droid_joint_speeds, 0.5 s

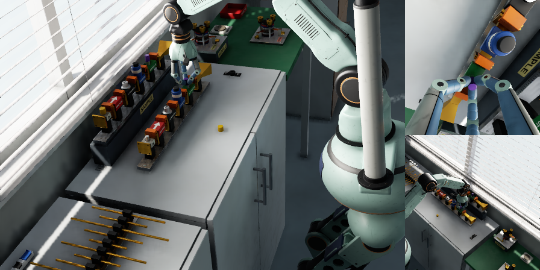R joints 11 33 80 2 60 -12, 551 -109 104, 0 1 -100, 100 -1 0, 9, tips 0 -12 145, 10 6 145, -12 7 145. Torso joints 273. Base. Camera -125 1326 1002, 33 -74 -58, -93 -35 -9

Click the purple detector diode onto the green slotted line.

[0.00, -0.07, -0.01, 0.00, 0.07, 0.00, 0.86, 0.000, 0.000, 0.000, 0.000, 0.000, 0.000, 0.000, 0.000, 0.000, 0.001, 0.000, 0.000, 0.000]
